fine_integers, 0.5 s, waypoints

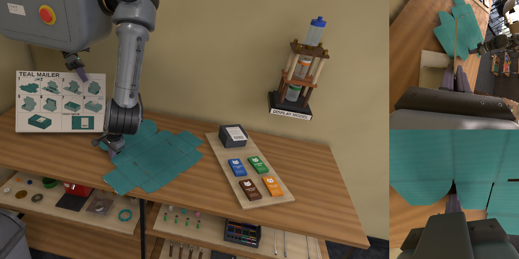R 119 -64 14, 7 18 -98, -31 -93 -19, 0. L 362 208 243, -25 -67 -70, -83 -22 51, 10. Base. Camera -681 -597 836, 81 16 -57, 26 -96 10
11872,-6402,1433,-29175,4772,-554,0,36238,20819,24302,19886,-12629,1972,1042,0,0,0

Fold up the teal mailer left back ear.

11722,-6865,1235,-29281,4804,-471,13,36483,21144,24369,19904,-12909,2172,0,-4,-6,-1
